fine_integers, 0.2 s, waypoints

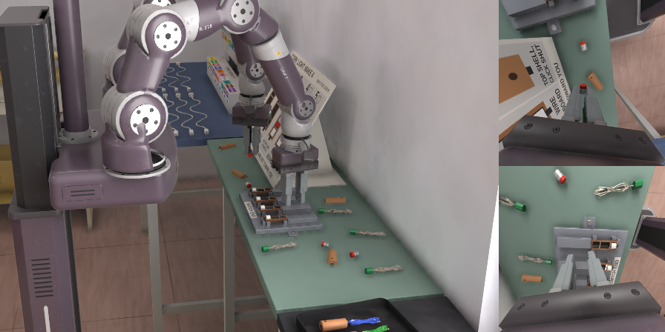R 413 -55 64, -1 2 -100, -97 -23 1, 25. L 374 250 77, 0 1 -100, -91 41 0, 11. Base. Camera 34 -1517 722, 17 92 -36, 98 -18 0
41262,-5507,6426,-24609,19422,342,2519,37391,25019,7652,-17016,26386,97,1129,0,0,0

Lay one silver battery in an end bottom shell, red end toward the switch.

43802,-10290,6334,-19993,24249,58,2519,37426,18979,7557,-10459,29666,-18,919,-8,-1,0
